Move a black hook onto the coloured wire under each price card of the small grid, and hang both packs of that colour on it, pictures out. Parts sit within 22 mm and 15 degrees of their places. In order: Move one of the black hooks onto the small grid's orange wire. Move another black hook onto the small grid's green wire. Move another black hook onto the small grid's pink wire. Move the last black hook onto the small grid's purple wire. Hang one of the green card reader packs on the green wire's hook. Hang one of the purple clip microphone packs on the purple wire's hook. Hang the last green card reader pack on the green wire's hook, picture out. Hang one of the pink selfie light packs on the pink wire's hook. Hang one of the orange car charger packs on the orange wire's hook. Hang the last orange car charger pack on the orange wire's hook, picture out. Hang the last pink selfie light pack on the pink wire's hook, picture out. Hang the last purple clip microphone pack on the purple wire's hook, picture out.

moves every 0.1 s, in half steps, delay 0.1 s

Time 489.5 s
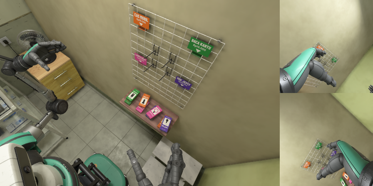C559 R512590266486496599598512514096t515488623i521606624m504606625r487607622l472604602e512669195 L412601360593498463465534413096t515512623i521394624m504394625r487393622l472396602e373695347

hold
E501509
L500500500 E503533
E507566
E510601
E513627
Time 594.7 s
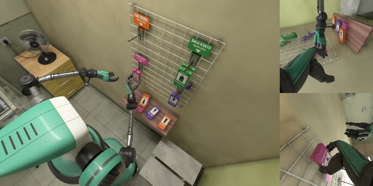C559 R496711415557457570422500563059t515510625i524584626m506583625r490543556l478541551e484741283 L449713426554549569421500561076t515499625i523408626m506408626r490460566l479461559e329677378

hold
R497502500
R497504500
R497506500
R499506501
R499504501
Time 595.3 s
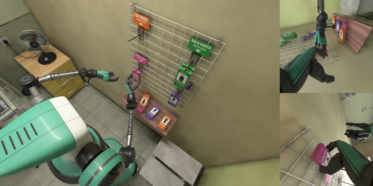C559 R496712415557457570422500563059t515510625i524584626m506583625r490543556l478541551e483741283 L449713426554549569421500561076t515499625i523408626m506408626r490460566l479461559e329677378

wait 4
Rt501506500i500497500m500497500
Rt501500500i501500500m500499500
Rt500499500i500501500m500501500
Rt500499500i500502500m500502500
Rt500499500i500503500m500503500
R500500500t500498500i500503500m500503500
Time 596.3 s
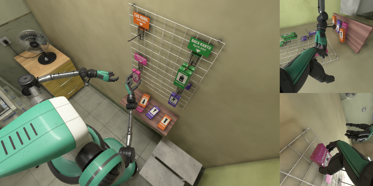C559 R496713416557457570422500563063t515507625i524585626m506585625r490543556l478541551e483741283 L449713426554549569421500561076t515499625i523408626m506408626r490460566l479461559e329677378

Rt500494500i500506500m500507500r500500503l500500502
Rr500499504l500499503
Ri500504500r500497504l501498506
Rr500498505
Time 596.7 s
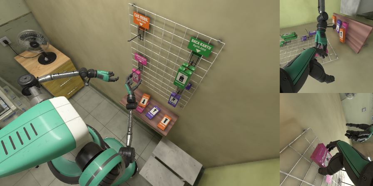C559 R496713416557457570422500563073t515503625i524591626m506591625r490542559l478541553e483741283 L449713426554549569421500561076t515499625i523408626m506408626r490460566l479461559e329677378

Rr500499505l500500503
Rr500501503l500500502
R496502496r500500502l500500502
R491506489r500500502
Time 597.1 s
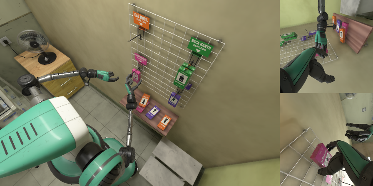C559 R496713416557457570422500563076t515501625i524592626m506592625r490540564l478540558e483741283 L449713426554549569421500561076t515499625i523408626m506408626r490460566l479461559e329677378

R479514475499500501500
R467522459496500504500
R454530444488500510500
R448534433479500516500
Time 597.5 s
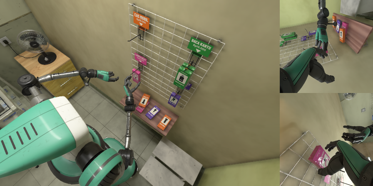C559 R492716411557459571422500563076t515501625i524592626m506592625r490540566l478539559e480744278 L449713426554549569421500561076t515499625i523408626m506408626r490460566l479461559e329677378

R454534430474500522500
R469534430471500522500e492512432
R493532437470500524500e512506440
R518530443470500524500e532498448
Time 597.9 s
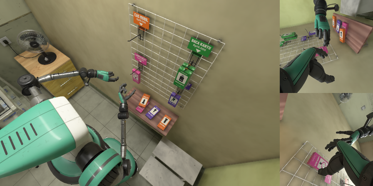C559 R483723397562480576422500563076t515501625i524592626m506593625r490540566l478539559e476748264 L449713426554549569421500561076t515499625i523408626m506408626r490460566l479461559e329677378

R539528446470500524500e553490454
R556526448470500524500e566482458
R563524450470500524500
R566524449470500524500
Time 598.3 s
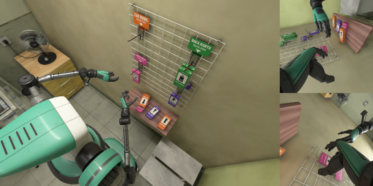C559 R488729387563503578422501563076t515501625i524592626m506593625r490540566l478539559e486746254 L449713426554549569421500562076t515499625i523408626m506408626r490460566l479461559e329677378

R566524449470500524500
R568524451470502524500
R569524452470502524500
R566526452470500524500e562452468
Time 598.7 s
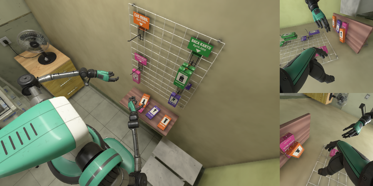C559 R502736376559533574422500562076t515501625i524592626m506593625r490540566l478539559e502738246 L449713426554549569421500561076t515499625i523408626m506408626r490460566l479461559e329677378

R568524451470500524500e557450468
R568526451470500524500
R569528452470500524500
R570528454470500524500
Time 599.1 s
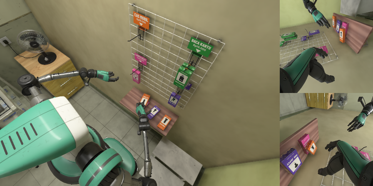C559 R516742365551557565421501562076t515501625i524592626m506593625r490540566l478539559e514728239 L449713426554549569421500561076t515499625i523408626m506408626r490460566l479461559e329677378

R572534452470500524500
R573540451471500522500
R575546452471502522500
R575550455474500522500
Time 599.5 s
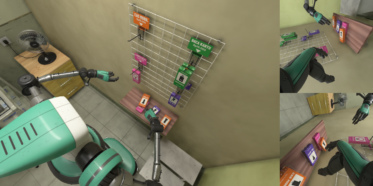C559 R530750355540576551421501561076t515501625i524592626m506593625r490540566l478539559e521719236 L449713426554549569421500561076t515499625i523408626m506408626r490460566l479461559e329677378

R571550459477500519500
R562546465481500515500
R547538473483500512500
R530526482489500509500
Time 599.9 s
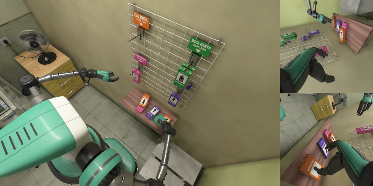C559 R543761346529588537421500561076t515501625i524592626m506593625r490540566l478539559e523717238 L449713426554549569421500561076t515499625i523408626m506408626r490460566l479461559e329677378

R515514490
R507506495
R501500499499500499500
hold
